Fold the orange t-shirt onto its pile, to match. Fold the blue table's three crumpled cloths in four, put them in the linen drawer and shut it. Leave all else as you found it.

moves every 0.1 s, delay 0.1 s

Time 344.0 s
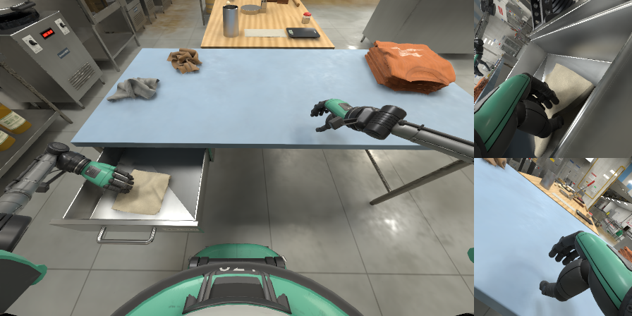C556 R572603358487594533488466593045t515517624i521577625m504577626r487577622l472579609e621545248 L387644312531595506413526543025t515473624i521433625m504433625r488433622l472431609e390573258 E500548

L499492500499500501500t500502500i500499500m500499500r500498500l500498500
L500491500499499501500t500507500i500493500m500493500r500493500l500493500
L500489500500499502500t500501500i500499500m500499500r500499500l500499500
L500488500500499502500t500506500i500494500m500494500r500494500l500494500
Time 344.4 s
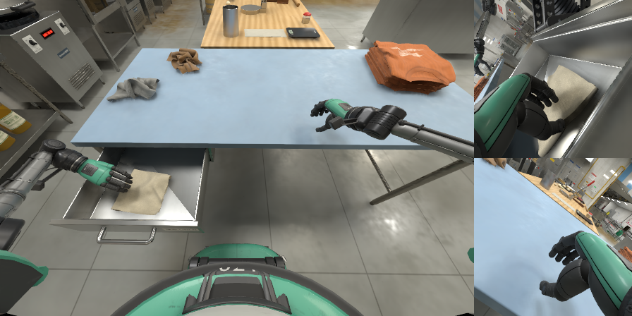C556 R572603358487594533488466593045t515517624i521577625m504577626r487577622l472579609e621544248 L387640312529595505413524542035t515478625i521428626m504428626r488428622l472426610e388572255 E500548

L500486499500498502500t500502500i500499500m500499500r500499500l500499500
L500485499t500505500i500495500m500495500r500495500l500495500
L500484500500498502500r500497500
L501483500500496502500e490492488
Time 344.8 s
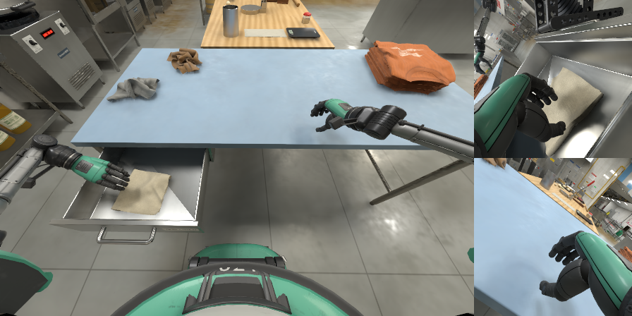C556 R572603358487594533488466593045t515517624i521577625m504577626r487577622l472579609e621545248 L387634312526596506411522540044t515482625i521424626m504424626r488423622l473421610e385571250 E500548

L501482500500495502500e489490485
L501482499500494502500
L502482500500493502500
L502481501501493503500
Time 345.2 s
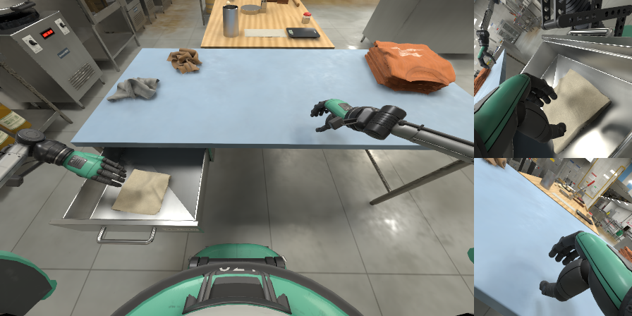C556 R572603358487594533488466593045t515517624i521577625m504577626r487577622l472579609e621544248 L387627312522597508407518532045t515483625i521423626m504423626r488423622l473420610e380567244 E500548

L502481501501494503500
L502482500500494502500
L503483501500493502500
L503484501500493502500
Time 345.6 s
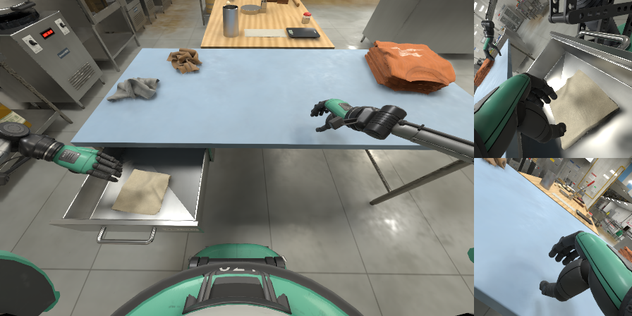C556 R572603358487594533488466593045t515517624i521577625m504577626r487577622l472579609e621544248 L388620313517598510404515524045t515483625i521423626m504423626r488423622l473420610e377564240 E500548

L503484501501494502500
L503484501501495502500
L503485501500495502500
L502487501500495502500
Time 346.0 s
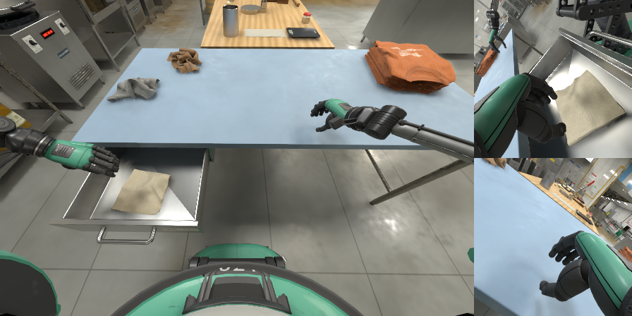C556 R572603358487594533488466593045t515517624i521577625m504577626r487577622l472579609e621544248 L389613313512598512402511515045t515483625i521423626m504423626r488423622l473420610e374559235 E500548

L502489501500496502500
L503490501500497501500
L503492501500497501500e497493496
hold
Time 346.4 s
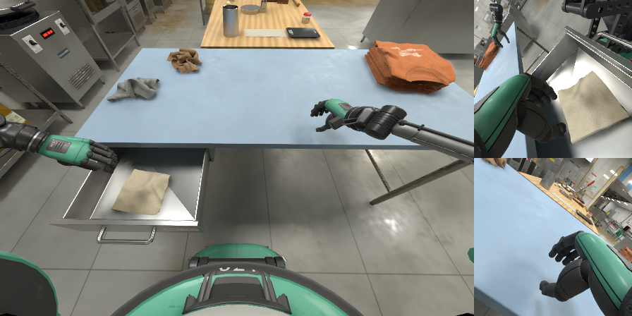C556 R572603358487594533488466593045t515517624i521577625m504577626r487577622l472579609e621544248 L390608314509599513401508509045t515483625i521423626m504423626r488423622l473420610e373556233 E500548

hold
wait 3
L499500500
hold
hold
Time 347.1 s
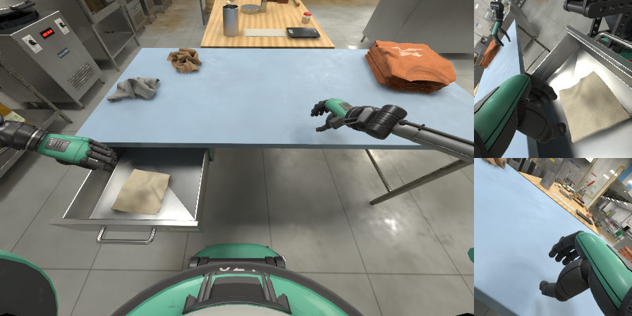C556 R572603358487594533488466593045t515517624i521577625m504577626r487577622l472579609e622544248 L390608314509599513401508509045t515483625i521423626m504423626r488423622l473420610e373555232 E500548

hold
L500498501500498499500
L500496502500497499500m500501500l500501500
L500494503499496498500
L500493503499494498500i500501500r500501500
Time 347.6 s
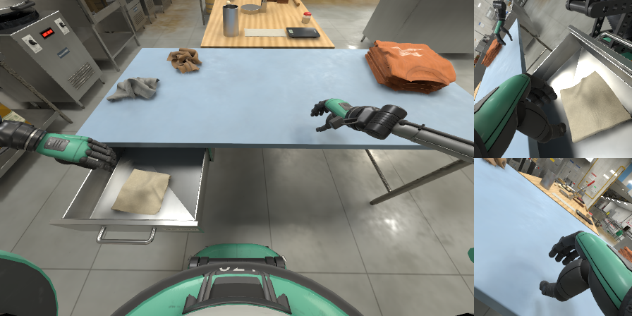C556 R572603358487594533488466593045t515517624i521577625m504577626r487577622l472579609e622544248 L390607315510599513401509506045t515483625i521423626m504423626r488423622l473421610e373555232 E500548

L500491504499493498500t500499500
L500490505498492497500
L500489506498491497500
L500489506498490496500t500499500m500501500l500501500
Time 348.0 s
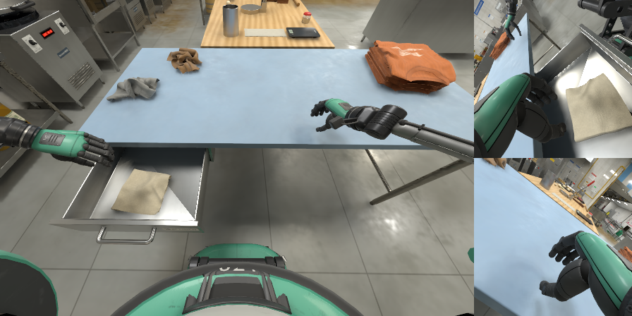C556 R572603358487594533488466593045t515517624i521577625m504577626r487577622l472579609e622544248 L390603317512599512401513495044t515483625i521424626m504424626r488423622l473421610e373555232 E500548

L500489507498489496500
L500488508498489496500t500499500i500501500r500501500
L500488509497488496500
L500489509497487495500t500499500i500501500m500501500r500501500l500501500
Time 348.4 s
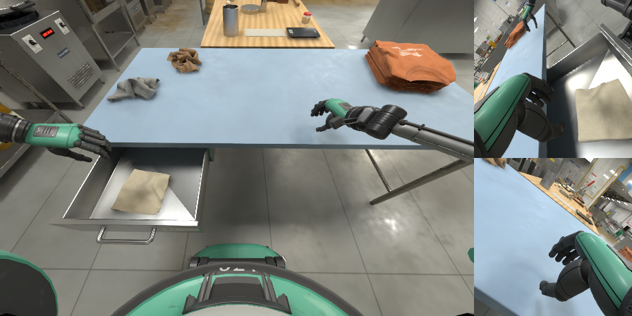C556 R572603358487594533488466593045t515517624i521577625m504577626r487577622l472579609e622544248 L390598320516598511404518479043t515482625i521425626m504425626r488424622l473422610e373555232 E500548

L500490510497486495500r500501500
L500491510498486495500i500502500e500500497
L500493511501486495500t500499500i500501500e501503493
L500494511503485495500i500501500m500501500r500501500l500501500
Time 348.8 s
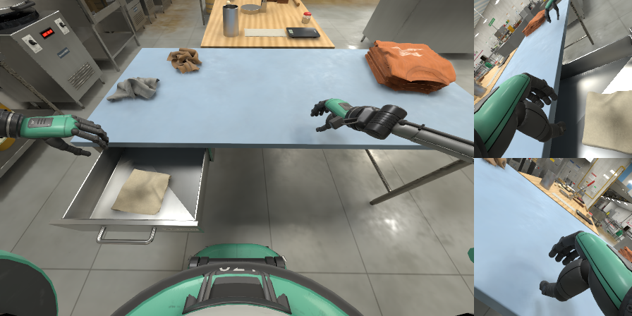C556 R572603358487594533488466593045t515517624i521577625m504577626r487577622l472579609e621544248 L390594324521597511412524459041t515481625i521426626m504426625r488425622l473423610e373556230 E500548

L500495511505484495500
L500494511506484495500t500499500
L501495512506484495500
L501495513506484495500l500501500
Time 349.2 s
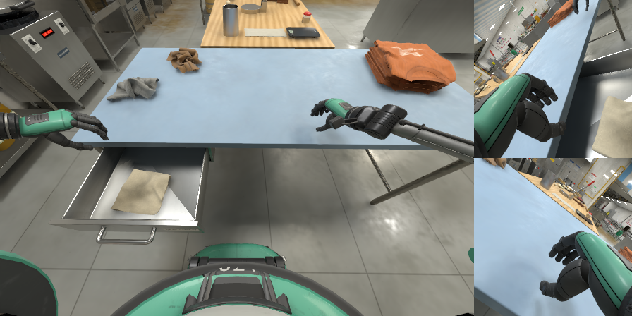C556 R572603358487594533488466593045t515517624i521577625m504577626r487577622l472579609e622544248 L390592329525594523426534442039t515480625i521426626m504426625r488426622l473423610e376562225 E500548

L501496513506484495500
L501496514506484495500t500499500i500501500m500501500r500501500
L501497514506484495500e507509490
L501497514506483495500t500498500i500502500l500501500e506508490
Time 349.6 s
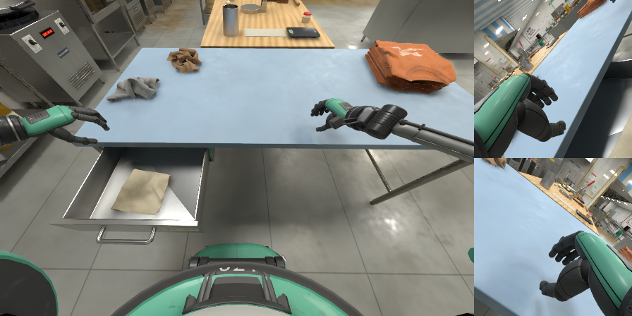C556 R572603358487594533488466593045t515517624i521577625m504577626r487577622l472579609e622544248 L391590336525590537444544430038t515480625i521427626m504427625r488426622l473424610e379567221 E500548

L501498514506483495500t500499500i500501500e506508491
L501500514506484495500r500501500e506508492
L502499514507484496500
L502500514507484497500m500501500
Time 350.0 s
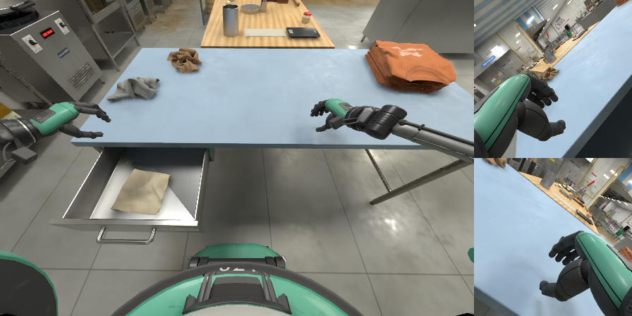C556 R572603358487594533488465593045t515517624i521577625m504577626r487577622l472579609e621544248 L391590342520584549466554423036t515479625i521428626m504427625r488427622l473425610e381570218 E500548

L502502514507485498500
L502503514508485500500t500499500l500501500
L502504513508486500500
L502504513508486500500i500501500r500501500
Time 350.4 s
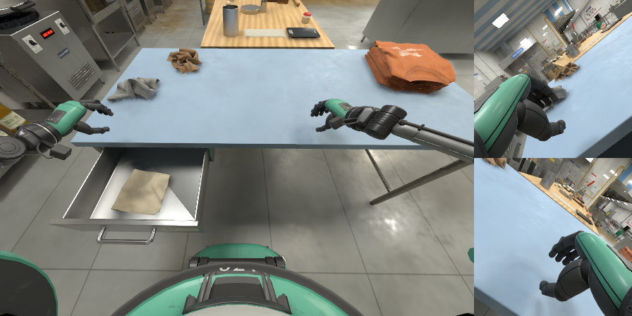C556 R572603358487594533488466593045t515517624i521577625m504577626r487577622l472579609e621544248 L391591349509578562484562423035t515478625i521428626m504428625r488428622l473426610e382572217 E500548

L501505514507486500500
L501505514507487500500m500501500
L500505513506487500500
L500507512506488501500l500501500
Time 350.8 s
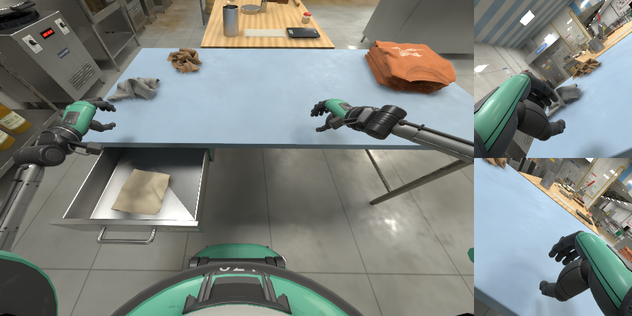C556 R572603358487594533488466593045t515517624i521577625m504577626r487577622l472579609e621544248 L391593355497571570499570429034t515478625i521429626m504429625r488428622l473426610e400591222 E500548

L500507511506489501500
L500507510505490500500
L499506510504490500500
L500505509504491500500t500499500r500501500
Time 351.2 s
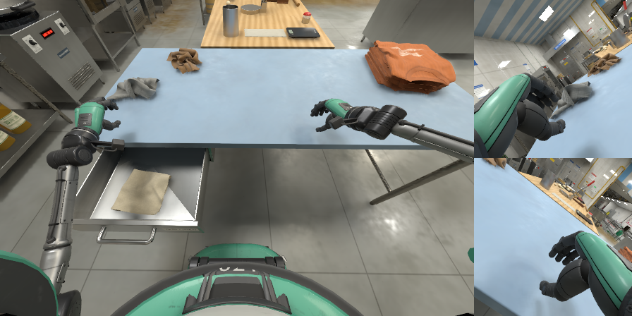C556 R572603358487594533488466593045t515517624i521577625m504577626r487577622l472579609e621544248 L391596360486566574510575435034t515478625i521429626m504429625r488428622l473427610e418600229 E500548

L500505508504492500500
L500504507503494501500
L500504505502495501500
L500503504502496500500
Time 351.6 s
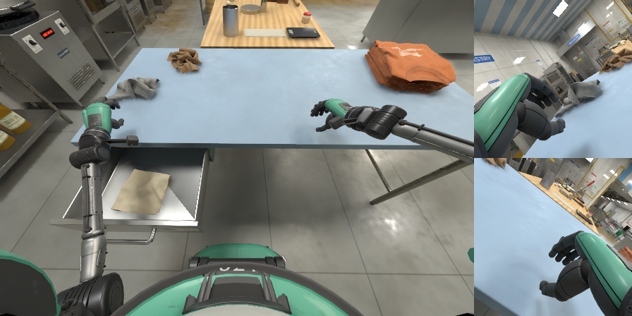C556 R572603358487594533488466593045t515517624i521577625m504577626r487577622l472579609e621544248 L391598363478562575516578440033t516477625i521429626m504429625r488429622l473427610e430603234 E500548

hold
hold
hold
hold
B505497500
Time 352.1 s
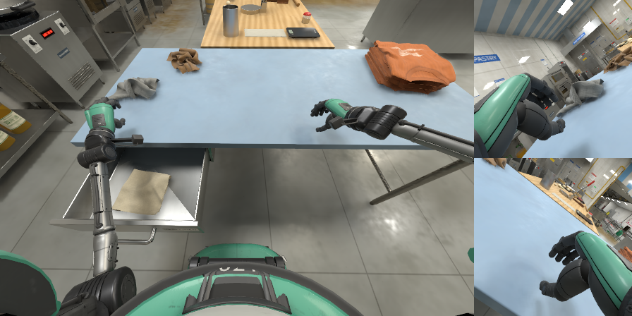C556 R572603358487594533488466593045t515517624i521577625m504577626r487577622l472579609e622544248 L391598364476561575518579441033t516477625i521429626m504429625r488429622l473427610e432603235 E500548

B514491500
B524484500
B531480500
B534478500
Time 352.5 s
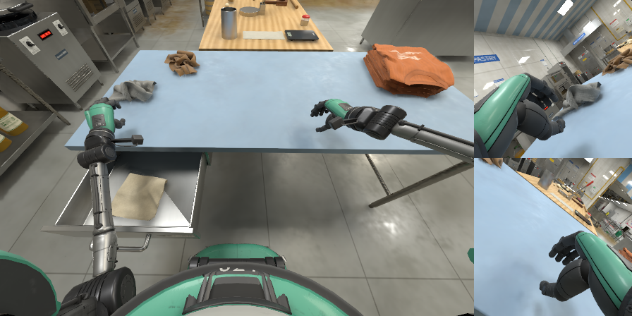C556 R572603358487593533488465593045t515517624i521577625m504577626r487577622l472579609e622545248 L391598364477561575518579441033t516477625i521429626m504429625r488429622l473427610e432603235 E500548

B532479500
B527482500
B519488500
B509494500
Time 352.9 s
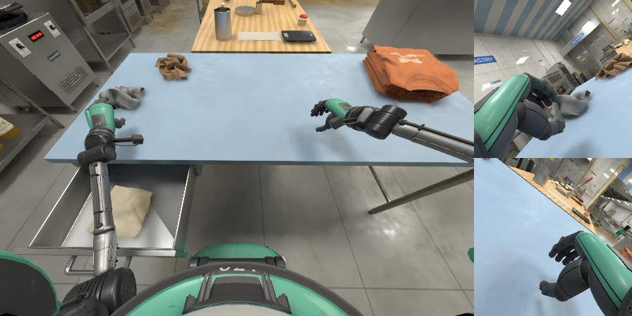C557 R572604358487594533488466593045t515517624i521577625m504577626r487577622l472579609e621544247 L391598364476562575518579441033t516477625i521429626m504429625r488429622l473427610e431603234 E500548

hold
hold
hold
hold
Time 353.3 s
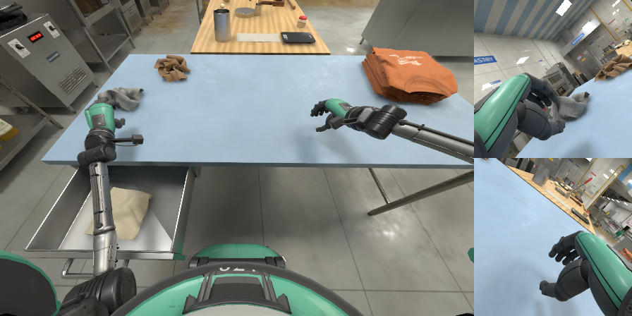C556 R572603358487593533488465593045t515517624i521577625m504577626r487577622l472579609e622545249 L391598364477561575518579441033t516477625i521429626m504429625r488429622l473427610e432603235 E500548

hold
hold
hold
hold
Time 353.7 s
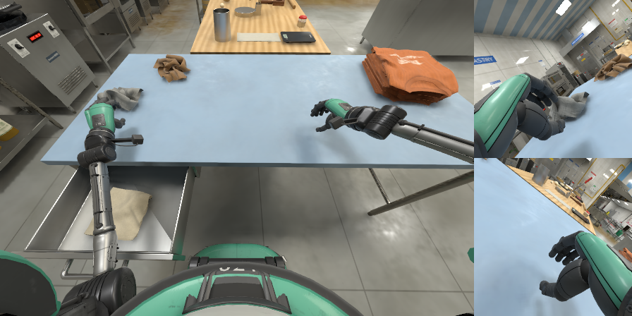C556 R572603358487594533488466593045t515517624i521577625m504577626r487577622l472579609e621544248 L391598364476561575518579441033t516477625i521429626m504429625r488429622l473427610e432603235 E500548

hold
hold
L499500501r500499500
L498501503500501501500t499501500i500499500m500499500r500498500l500499500
L496502506499502502500
